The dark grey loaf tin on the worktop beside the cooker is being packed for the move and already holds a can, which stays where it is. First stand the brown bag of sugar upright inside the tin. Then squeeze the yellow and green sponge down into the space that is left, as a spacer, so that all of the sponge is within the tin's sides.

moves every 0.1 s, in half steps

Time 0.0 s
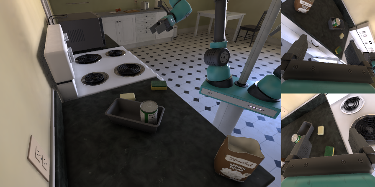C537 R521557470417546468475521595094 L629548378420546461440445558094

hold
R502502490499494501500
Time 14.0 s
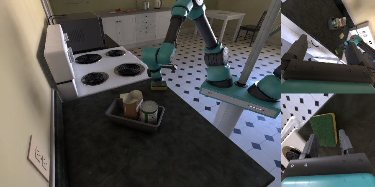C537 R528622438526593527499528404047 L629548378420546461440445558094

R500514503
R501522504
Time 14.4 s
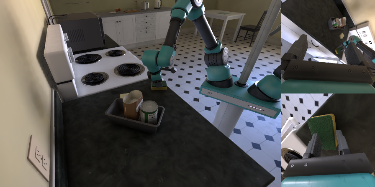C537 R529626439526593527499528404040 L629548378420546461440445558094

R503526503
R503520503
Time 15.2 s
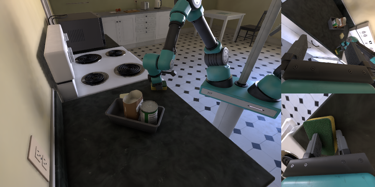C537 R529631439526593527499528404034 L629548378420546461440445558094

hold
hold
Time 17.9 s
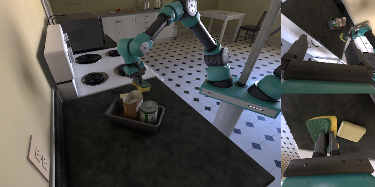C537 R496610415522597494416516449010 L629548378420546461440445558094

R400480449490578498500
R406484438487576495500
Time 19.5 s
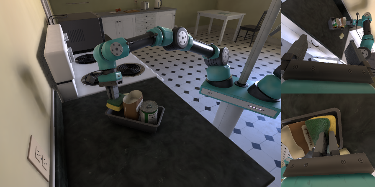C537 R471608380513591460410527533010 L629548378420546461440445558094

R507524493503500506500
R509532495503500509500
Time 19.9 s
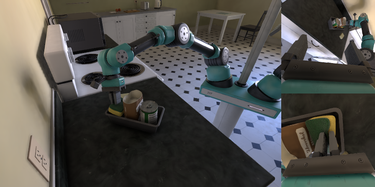C537 R473614379508592462408521533010 L629548378420546461440445558094

R504538499504500510500
R503540500504500510500
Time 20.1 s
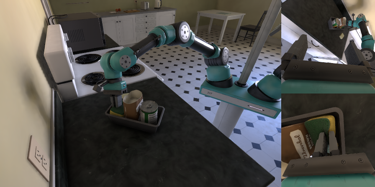C537 R473618378504593463407518533010 L629548378420546461440445558094

R501540499504500510500
R503534497504500510500
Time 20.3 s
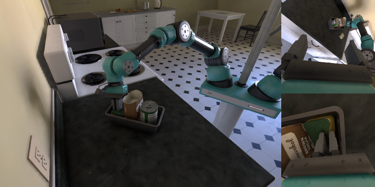C537 R473622378502593464407515533010 L629548378420546461440445558094

R503528497503500509500
R501520499501500507500
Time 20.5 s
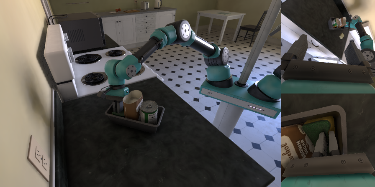C537 R474626378498594465406510533010 L629548378420546461440445558094

R500516500
R501508499501500501500
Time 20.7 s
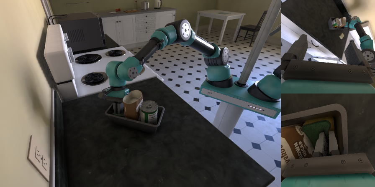C537 R474627378496594465406508533009 L629548378420546461440445558094

hold
hold
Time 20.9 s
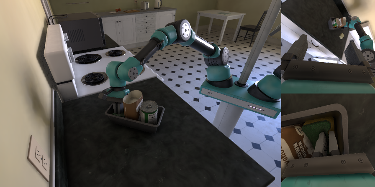C537 R474627378496594466406508533009 L629548378420546461440445558094

R500504500
R500504500500500500518
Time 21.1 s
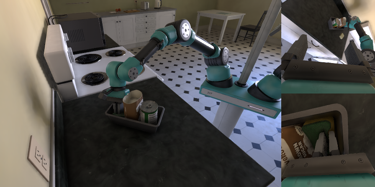C537 R474627378496594466406508533009 L629548378420546461440445558094

hold
hold
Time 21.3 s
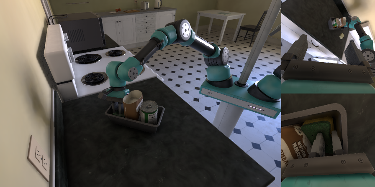C537 R474627378496594466406508533024 L629548378420546461440445558094

hold
hold
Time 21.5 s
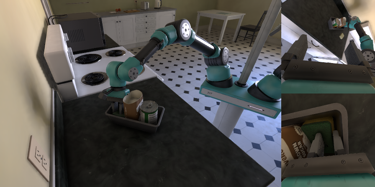C537 R474627378496594466406508534026 L629548378420546461440445558094

hold
R499496499
R499486499
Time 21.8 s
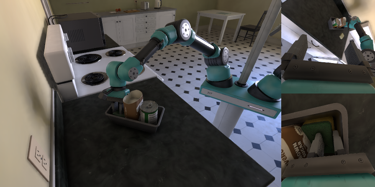C537 R474627378496594466406508533026 L629548378420546461440445558094

R496468498
R494456500500500497500
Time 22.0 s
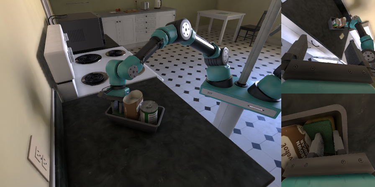C537 R474624378496594466406508533027 L629548378420546461440445558094

R500460500503500486500
R506476497505498476500
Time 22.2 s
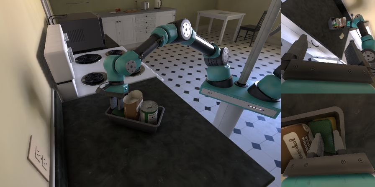C537 R474619378500594467407512534027 L629548378420546461440445558094

R509502495503498477500
R507524496502498484500
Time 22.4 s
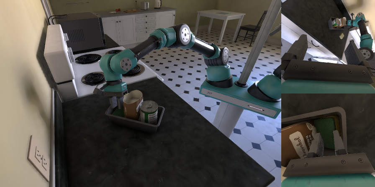C537 R474619378507595468407518533027 L629548378420546461440445558094

R504538499
R501540499500500497500
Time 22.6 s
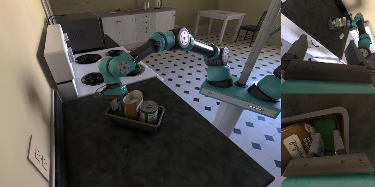C537 R475623377512594469408522533028 L629548378420546461440445558094

R500532497
R500520497
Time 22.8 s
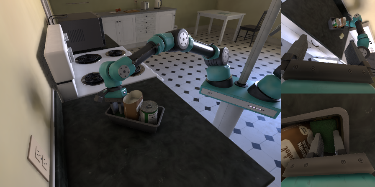C537 R475627377512594469408523533027 L629548378420546461440445558094

R501494501
R501470504
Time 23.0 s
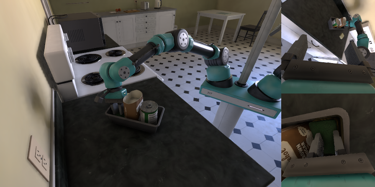C537 R475627377512594469408522533028 L629548378420546461440445558094

R501442504
R501426507
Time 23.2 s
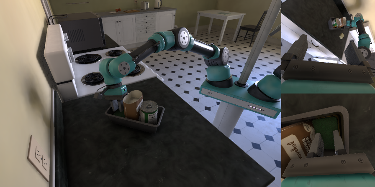C537 R475621378512594469408523533027 L629548378420546461440445558094

R500434508
R500456506
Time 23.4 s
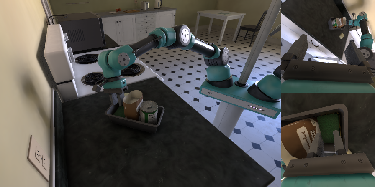C537 R475613379512594469408522533027 L629548378420546461440445558094

R501480501
R500494500
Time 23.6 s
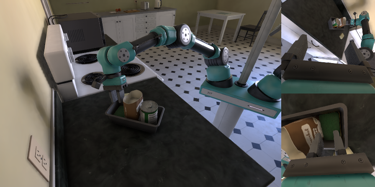C537 R475611379512594469408522533027 L629548378420546461440445558094

hold
hold
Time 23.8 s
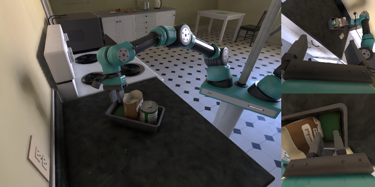C537 R475611379512594469408523533027 L629548378420546461440445558094

R500490506501500501540
R497476514504502504540
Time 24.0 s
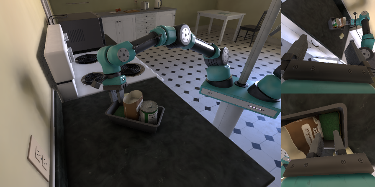C537 R475610379512594469408522533030 L629548378420546461440445558094

R496454528507504510540
R499440542509506516540
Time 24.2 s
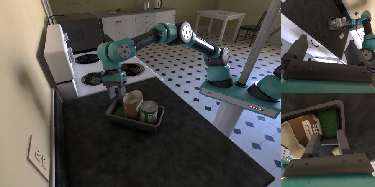C537 R475606382508596471408518535048 L629548378420546461440445558094

R502420564513508523533
R505414578515508527500
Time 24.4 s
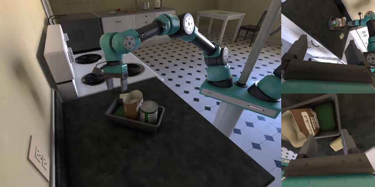C537 R475597388499597476408509538066 L629548378420546461440445558094

R507408587512508527500
R510416587509506527500
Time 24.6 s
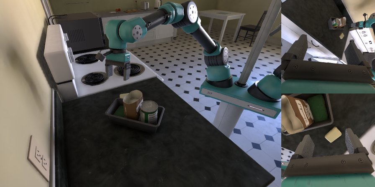C537 R475587398488597480409497541081 L629548378420546461440445558094

R512426580506506524500
R509438568505504520500
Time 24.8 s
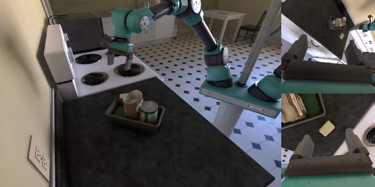C537 R476579407478596483411488543081 L629548378420546461440445558094

R507458548504502516500
R505474531501502510500
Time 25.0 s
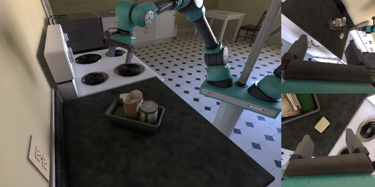C537 R477574413472595484412481543081 L629548378420546461440445558094

R502488514
R500496506
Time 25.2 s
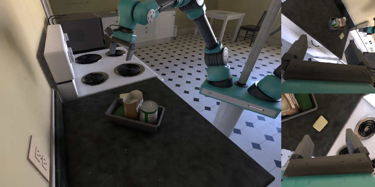C537 R477572415470594484412480544081 L629548378420546461440445558094

hold
hold
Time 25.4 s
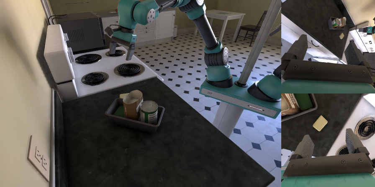C537 R477572415470594484412480544081 L629548378420546461440445558094

hold
hold
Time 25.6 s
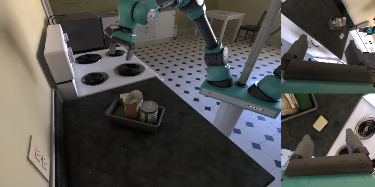C537 R477572415470594484412480544081 L629548378420546461440445558094

hold
hold
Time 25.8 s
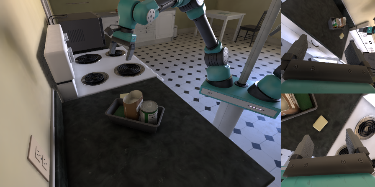C537 R477572415470594484412480544081 L629548378420546461440445558094

hold
hold
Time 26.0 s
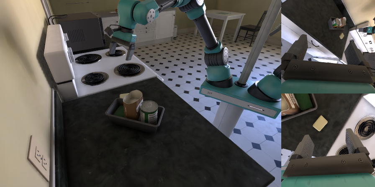C537 R477572415471594484412480544081 L629548378420546461440445558094

done
